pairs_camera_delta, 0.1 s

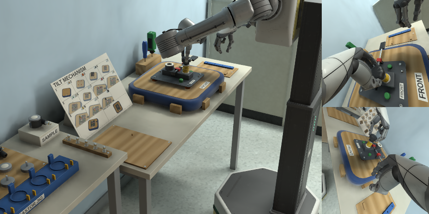R 352 -317 2547, 0 88 47, -98 9 -17, 26, tips 15 29 134, 26 72 136, 7 72 135, -11 43 71. L 132 -257 2412, 0 89 46, 10 46 -88, 39, tips 14 -23 134, 26 -78 135, 6 -77 135, -11 -45 61. Base. Camera 1116, 0 -88 -48

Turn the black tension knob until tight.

R: position x=+0 y=+0 z=+0 grip=+1 thumb thumb_x=+0 thumb_y=-1 thumb_z=-1 index index_x=+0 index_y=+0 index_z=+0 middle middle_x=+0 middle_y=+0 middle_z=+0 ring ring_x=+0 ring_y=+0 ring_z=+0 | L: position x=+1 y=+1 z=+0 rotation rx=+0.6 ry=+21.2 rz=+10.9 grip=-15 thumb thumb_x=+6 thumb_y=-51 thumb_z=-23 index index_x=-3 index_y=+29 index_z=-9 middle middle_x=-1 middle_y=+25 middle_z=-11 ring ring_x=+0 ring_y=-1 ring_z=-1 | base forward=+0 left=+0 turn_left=+0.0
